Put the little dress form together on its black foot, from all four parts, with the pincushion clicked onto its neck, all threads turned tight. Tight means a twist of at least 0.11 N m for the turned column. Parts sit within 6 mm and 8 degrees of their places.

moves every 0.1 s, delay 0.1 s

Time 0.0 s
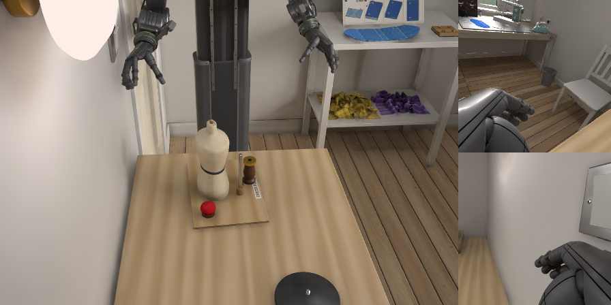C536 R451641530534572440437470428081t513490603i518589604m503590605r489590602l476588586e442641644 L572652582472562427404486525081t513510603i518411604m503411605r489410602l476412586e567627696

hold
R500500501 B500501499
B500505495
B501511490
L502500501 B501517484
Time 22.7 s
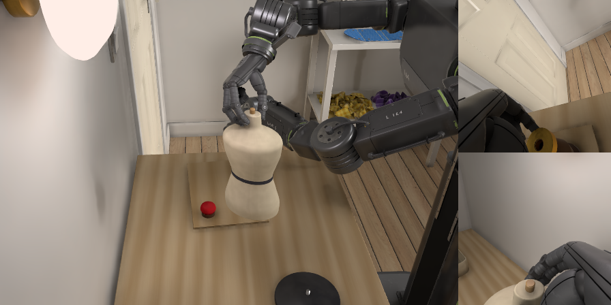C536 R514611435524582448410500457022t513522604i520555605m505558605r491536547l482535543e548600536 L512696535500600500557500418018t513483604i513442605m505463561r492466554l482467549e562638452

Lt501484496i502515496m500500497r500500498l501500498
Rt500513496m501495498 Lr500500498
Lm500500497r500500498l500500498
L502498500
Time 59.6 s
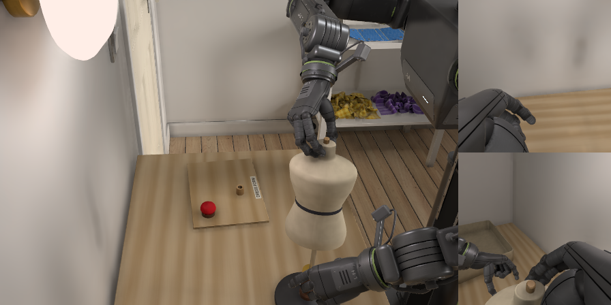C536 R545615417535583456422500438022t512522604i519555605m505558605r491536547l482535543e551585527 L539658382481582554595501532040t513497605i513424606m506463562r492466555l482467550e638592365

R501506502
R501506502
R501505502
Rt502513497
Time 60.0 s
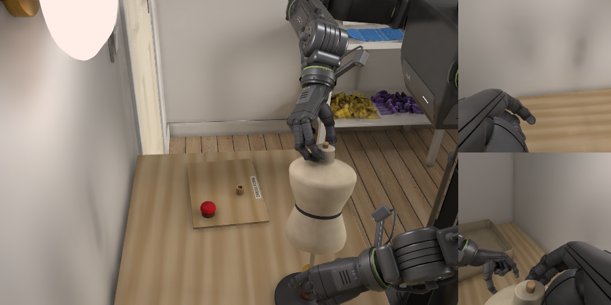C536 R545618417535583456422500438022t512522604i519555605m505558605r491536547l482535543e551587527 L539658382481582554595501532040t513497605i513424606m506463562r492466555l482467550e638592365

hold
R502500501
hold
hold
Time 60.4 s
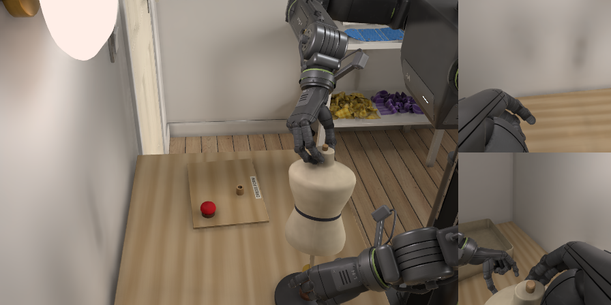C536 R545618417535583456422500438022t512522604i519555605m505558605r491536547l482535543e551587527 L539658382481582554595501532040t513497605i513424606m506463562r492466555l482467550e638592365

hold
R502506502500500501500
R504513501
R505523501500500502500
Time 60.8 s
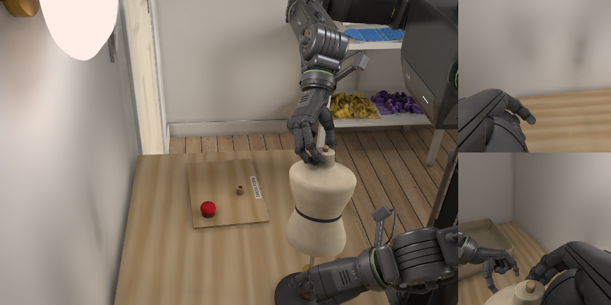C536 R545620417534583456422500438022t512522604i519555605m505558605r491536547l482535543e551588527 L539658382481582554595501532040t513497605i513424606m506463562r492466555l482467550e638592365

R506530501500500503500
R504534501
R503536501
R502535501e499528497 Le499500500
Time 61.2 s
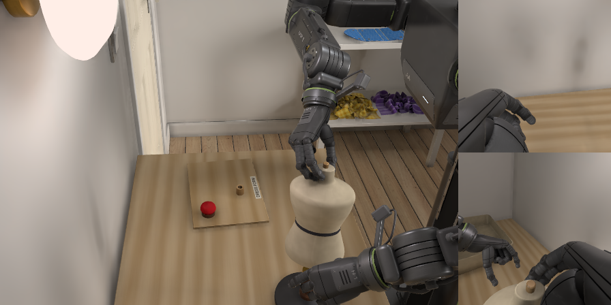C536 R546630416532584456422498438022t513522604i519555605m505558605r491536547l482535543e550593527 L539658382481582554595501532040t513497605i513424606m506463562r492466555l482467550e638592365

R502532501e499527497
R502525502e500525497
R501518502e500519499
Re501515499
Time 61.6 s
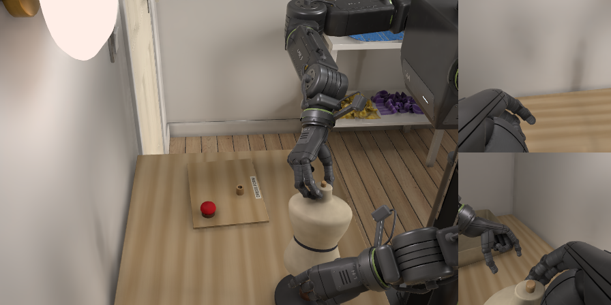C536 R546640416532584456422498438022t513522604i519555605m505558605r491536547l482535543e550600526 L539658382481582554595501532040t513497605i513424606m506463562r492466555l482467550e637592365

Le498505499
R501500501
hold
hold
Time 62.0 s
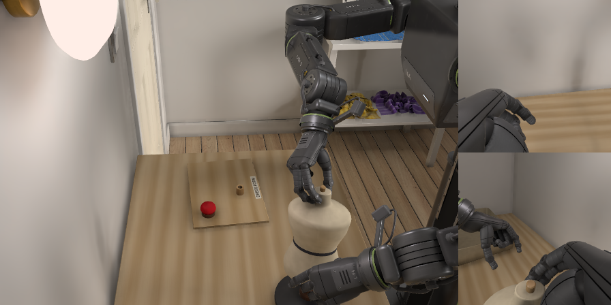C536 R546641416532584456422498438022t513522604i519555605m505558605r491536547l482535543e550603526 L539658381481582554595501532040t513497605i513424606m506463562r492466555l482467550e638592365

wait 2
Rt501510498i500495499m500496499
R500497503t500503500i500498500m500499500
R498489506t500499500i500501500m500501500
R494482511t500499500m500501500
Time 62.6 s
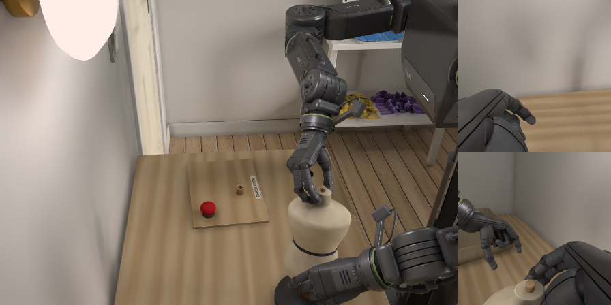C536 R546640417532584456422498438024t513521605i520555606m505559605r491536547l482535543e550603527 L539658382481582554595501532040t513497605i513424606m506463562r492466555l482467550e638592365

R490477516501500501500t500498500i500502500m500502500
R486480521502500501500t500498500i500503500m500503500
R479491529503501502500t500495500i500507500m500506500r500499501l500500501
R472504537505502503500t500490500i500512500m500511500l501498502e495494526 Le499502500
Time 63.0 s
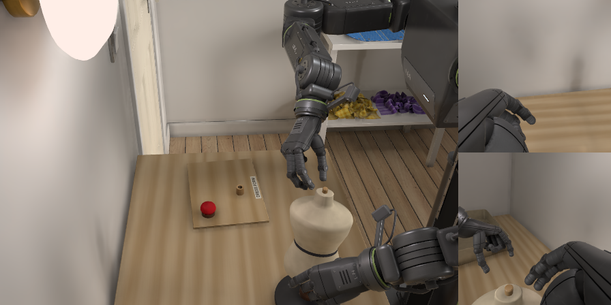C536 R542635422531585458421498438029t513518605i520559605m505562605r491536547l482535543e549599532 L539658382481582554595501532040t513497605i513424606m506463562r492466555l482467550e638592365

R465517544507503504500t500485500i500516500m500515500r500498505l500498504
R461527548508503505500i500513500m500511500r500499503l500499503
R460533549509504506500r500499506l500500502
R460537548510504506500l501500503
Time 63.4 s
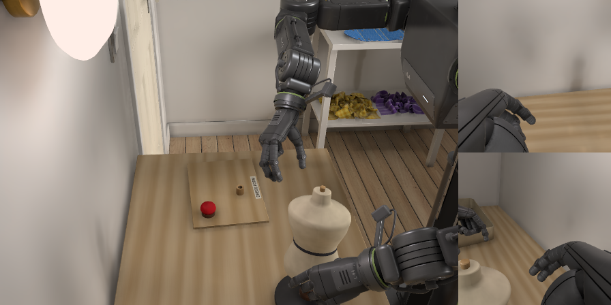C536 R530642437526589463419499441058t512504605i520575606m505575605r491534551l481533547e547600542 L539658382481582554595501532040t513497605i513424606m506463562r492466555l482467550e638593365

R462539547511504507500l501500503e499506521
R462541547512505507500r500500502l501499502
R462542546512505507500l500500501
R463544546511505507500l500500501
